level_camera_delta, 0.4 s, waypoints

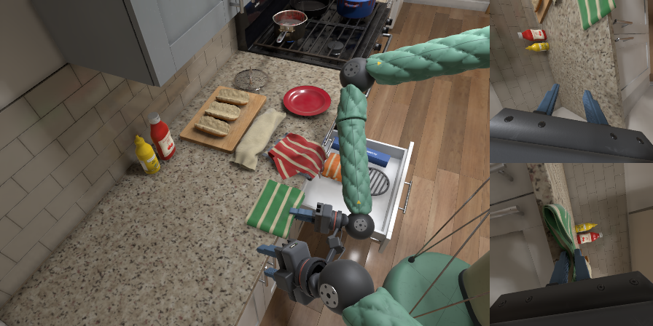R 85 921 545, -96 5 29, -5 -100 1, 13. L -7 669 279, -61 62 49, 24 74 -63, 46. Base. Camera 1366, -6 76 64, 100 8 0

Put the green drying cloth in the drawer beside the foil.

R500496500500500500512 L500500500 B500500500
